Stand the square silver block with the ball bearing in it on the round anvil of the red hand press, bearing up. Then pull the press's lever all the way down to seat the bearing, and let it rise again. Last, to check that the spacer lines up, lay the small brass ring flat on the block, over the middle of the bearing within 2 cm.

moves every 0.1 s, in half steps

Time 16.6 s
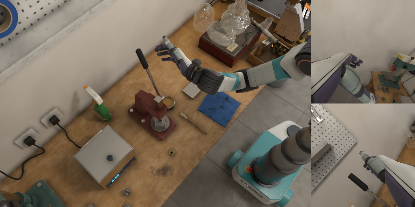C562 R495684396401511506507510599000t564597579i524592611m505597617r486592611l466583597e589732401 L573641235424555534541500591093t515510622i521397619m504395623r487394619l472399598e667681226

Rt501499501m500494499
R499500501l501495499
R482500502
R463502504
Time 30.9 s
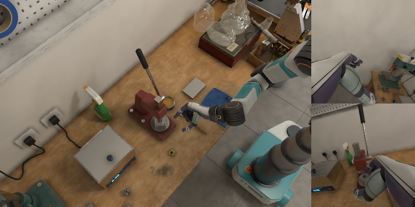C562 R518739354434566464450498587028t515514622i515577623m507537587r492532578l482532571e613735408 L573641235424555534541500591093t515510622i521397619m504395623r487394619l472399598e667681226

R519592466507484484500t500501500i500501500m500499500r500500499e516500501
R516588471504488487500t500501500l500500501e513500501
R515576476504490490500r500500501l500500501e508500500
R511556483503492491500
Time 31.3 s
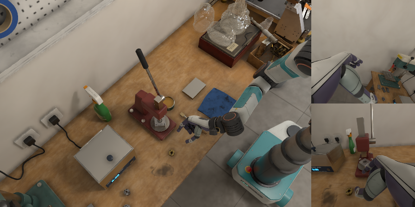C562 R521756348443572462443499582025t515517622i515577623m507536587r492531578l482532570e616735408 L573641235424555534541500591093t515510622i521397619m504395623r487394619l472399598e667681226

R505536489503494494500
R503516494
hold
R501498501
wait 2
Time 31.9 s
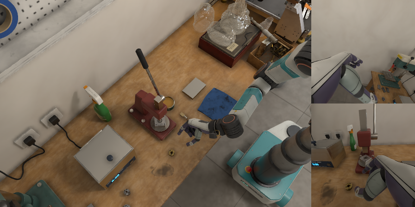C562 R522760347446574461441500581024t515518622i515578623m507536587r492531578l482532570e616735407 L573641235424555534541500591093t515510622i521397619m504395623r487394619l472399598e667681226

R490512493
R480524486
R471536478
R464544474e472510471
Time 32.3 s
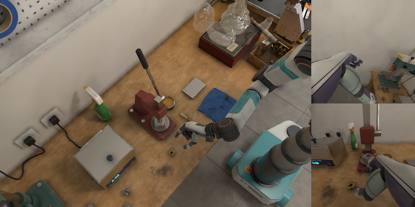C562 R518765344446574461441500581024t515518622i515578623m507536587r492531578l482532570e614737404 L573641235424555534541500591093t515510622i521397619m504395623r487394619l472399598e667681226

R464548474e471510470
R467544477e475508471
R477534481
R484526488
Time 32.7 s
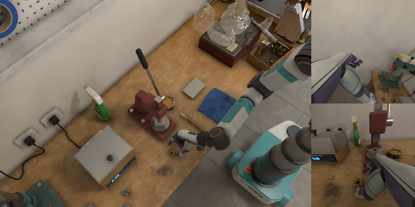C562 R511775339446574461441500581024t515518622i515578623m507536587r492531578l482532570e608738397 L573641235424555534541500591093t515510622i521397619m504395623r487394619l472399598e667681226

R488524492
R491522495
R496512496
hold
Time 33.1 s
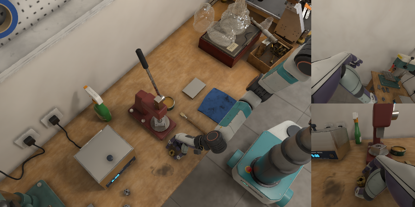C562 R509779338446574461441500581024t515518622i515578623m507536587r492531578l482532570e607739395 L573641235424555534541500591093t515510622i521397619m504395623r487394619l472399598e667681226

Rt500499500
hold
Rt500502500i500497500
Rt499506500i500494500
Rt499510500i500491500
Rt499511500i500489500
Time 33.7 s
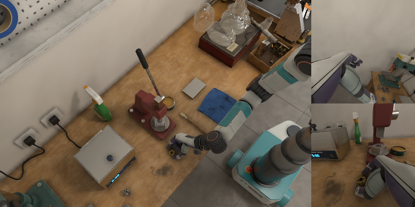C562 R509779337446574461441500581017t515522622i515573623m507536587r492531578l482532570e607739395 L573641235424555534541500591093t515510622i521397619m504395623r487394619l472399598e667681226

Rt500501500i501497500
Rt501511497i502488498m500500498r500499497l501500498
Rt502522492i504477494m500498496r500499496l502499496
Rt502520493i503480495m500498496r500499496
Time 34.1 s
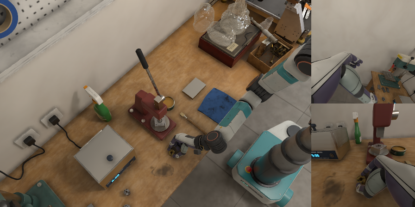C562 R509779338446574461441500581007t516528621i516565623m507536585r492531577l482532569e607739395 L573641235424555534541500591093t515510622i521397619m504395623r487394619l472399598e667681226

R501496501t501514496i501487497m500498496r500499496l502499496
R504478504m500498496r500499496l502499496
R512458508m500498496r500499496
R527446520m500499496r500499496l501499496e515492534
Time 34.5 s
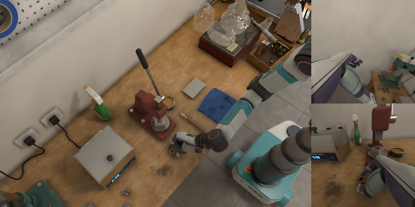C562 R511775338446574461441500581006t515528621i515565623m507533580r492529573l484530564e608739396 L573641235424555534541500591093t515510622i521397619m504395623r487394619l472399598e667681226

R542442534500502500500t502515495i502485496m500499496r500499496l500499496e525488543
R540446546500512500500t502518493i503482495m500499496r500499496l500500497e532492530
R527454553499524501500t503522492i504478494m500499496r500499496e531500508
R510468551499534501500t503525490i504475492m500499496r500499496l500501498e521508484
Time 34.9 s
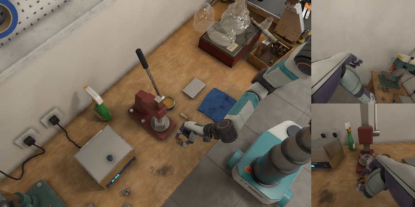C562 R518763348442574466449500586005t515529621i516565623m507532575r492528568l484530559e614737402 L573640235424555534541500591093t515510622i521397619m504395623r487394619l472399598e667681226

R497480544500538500500t503527489i504472490r500500496e506512464
R490482540500540500500t504530487i505469488m500500497e494514456
R488484539500540500500l500501499e481508468
R488484539500538500500t504523491i500478493m500501498r499500497e472504474
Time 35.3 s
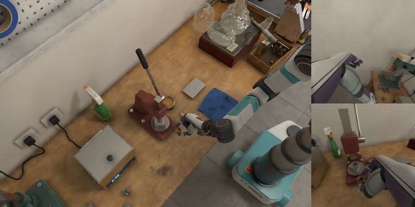C562 R517759357435574483475500597004t514529621i517564622m507531572r492528566l483531557e614739395 L573641235424555534541500591093t515510622i521397619m504395623r487394619l472399598e667681226

R487484537500534500500t504518494i501484496m500501498l500500499e468502481
R492488529500528500500t504513496i502489498m500501498e477502484
R495490520500520500500i502489498r500501498l501500500
Rt502510497
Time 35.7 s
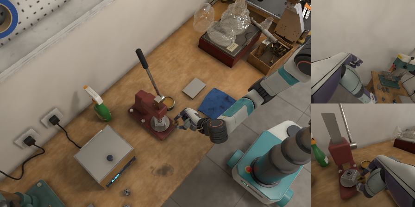C562 R515757364433574497496501600005t516529621i516566623m507532570r492528564l483531556e609740392 L573640235424555534541500591093t515510622i521397619m504395623r487394619l472399598e667681226

R500498503t500509497i501490498
Rt500508498i501491498
Rt500507498
R497500500t501510497i501489498
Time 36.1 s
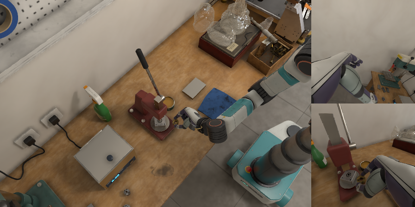C562 R515757365433574498497501600006t516528622i516566623m507533570r492529564l483531556e609740392 L573641235424555534541500591093t515510622i521397619m504395623r487394619l472399598e667681226

R485504505t501513496i501487497
R469506509i502487497
R458510513t501514496i502486497
R454512514
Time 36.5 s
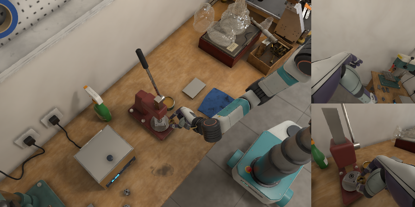C562 R510758366433574498497501600006t516528622i515565623m507533570r492529564l483531556e605740391 L573641235424555534541500591093t515510622i521397619m504395623r487394619l472399598e667681226

R457510514
R462508514t502517494i503482495e470494502
R468506511t501515495i502484496
R473506508t501513496i502486497
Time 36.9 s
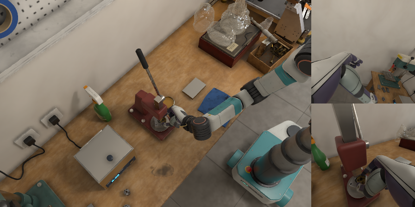C562 R500761369433574498497501600005t516529622i515565623m507533570r492529564l483531556e599739391 L573641235424555534541500591093t515510622i521397619m504395623r487394619l472399598e667681226

R483508506t501514496
R493510504
R497506503
hold
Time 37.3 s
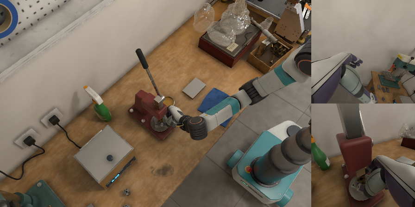C562 R498762370433574498497501600005t515529622i515566623m507533570r492529564l483531556e598738391 L573640235424555534541500591093t515510622i521397619m504395623r487394619l472399598e667681226

R500500500t501513496i502486497
hold
Rt501509497i501490498r500500499
Rt500503499i500497499r500500499
R500498500t500499500i500501500r499500500
Rr499500500
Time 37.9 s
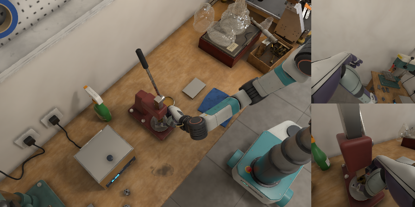C562 R498762370433574498497500600008t515527622i515567623m507533570r492529564l483531556e598738391 L573641235424555534541500591093t515510622i521397619m504395623r487394619l472399598e667681226

Rt500499500i500501500r500500499
Rr500500499
R503496500t500497500i500503500
R516484501t500494500i500506500m500500504r500500503l500499504
R530470503m500501507r500499505l500500505
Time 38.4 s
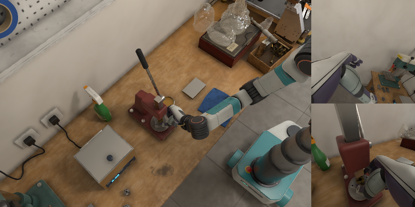C562 R500760370433574497497501600014t515523622i515572623m507532571r492528566l483531558e599738391 L573641235424555534541500591093t515510622i521397619m504395623r487394619l472399598e667681226

R541460503m500502512r499501509l500500510
R547454497m500502508r499501506l500501506e520502514
R558450488m500501504r499501504l500500506e524504504
R566446480m499501503r500501503l500500504e534508488
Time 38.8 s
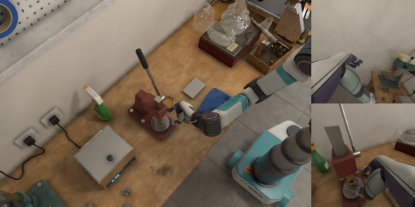C562 R511750369433574497497501600018t515521622i515574623m507534580r491529574l482531565e604739393 L573641235424555534541500591093t515510622i521397619m504395623r487394619l472399598e667681226

R570444475m499501503r500501503l500500504
R567446475e530508476
R552458483m500501503r500501502l500501502e523508478
R534472488m500501503l500501502e514504485
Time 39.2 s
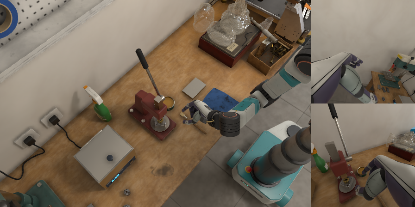C562 R524740364433574497497501600019t515521622i515574623m506535584r492531577l482531568e611741389 L573641235424555534541500591093t515510622i521397619m504395623r487394619l472399598e667681226

R517486494m500501503r500501501e504500493
Rl500501502
hold
R500500500
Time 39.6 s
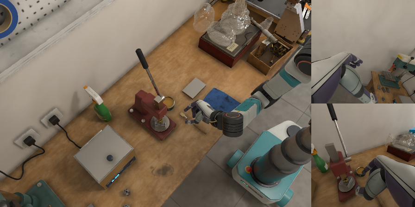C562 R525738363433574498497501600019t515521622i515574623m506536586r491531578l482532570e612741388 L573641235424555534541500591093t515510622i521397619m504395623r487394619l472399598e667681226

hold
hold
hold
hold
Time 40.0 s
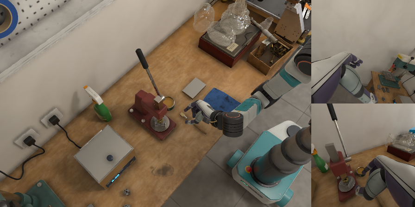C562 R525738363433574498497501600019t515521622i515574623m506536586r491531578l482532570e612741388 L573641235424555534541500591093t515510622i521397619m504395623r487394619l472399598e667681226

hold
hold
hold
hold
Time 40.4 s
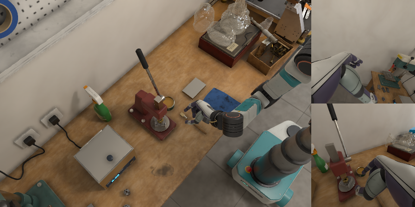C562 R525739363433574498497501600019t515521622i515574623m506536586r491531578l482532570e612741388 L573641235424555534541500591093t515510622i521397619m504395623r487394619l472399598e667681226

done
